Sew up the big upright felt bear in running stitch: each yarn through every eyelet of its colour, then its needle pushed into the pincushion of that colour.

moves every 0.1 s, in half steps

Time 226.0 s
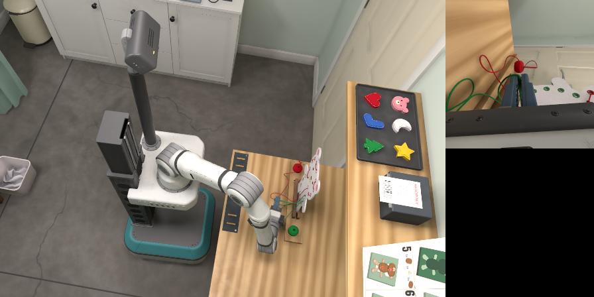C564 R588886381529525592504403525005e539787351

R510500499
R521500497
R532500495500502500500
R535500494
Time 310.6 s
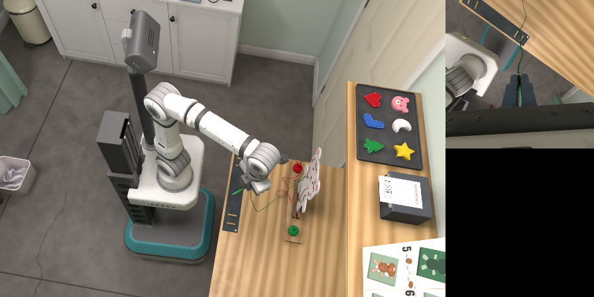C564 R544786356496600508554509417005e472742405

R596568590549466466500
R596574576549472463500
R597578557550478461500
R593586526548486460500
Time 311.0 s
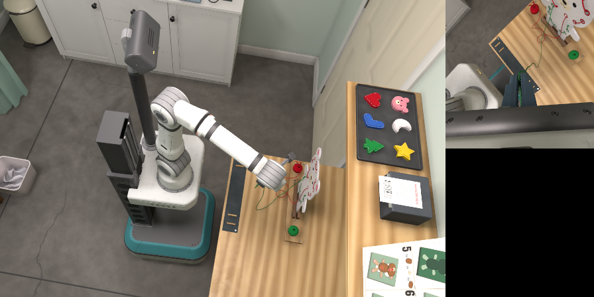C564 R564801372515589543574519435005e479742400

R590594498547494459500
R586598476544504459500
R582596463540510462500
R579596457534512463500
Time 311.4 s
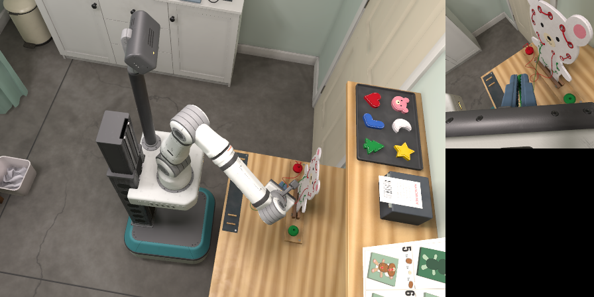C564 R581821369537564568579516441005e495746385

R578596456530516462500
R578596456524518463500
R577596457521522466500
R577596457518522466500
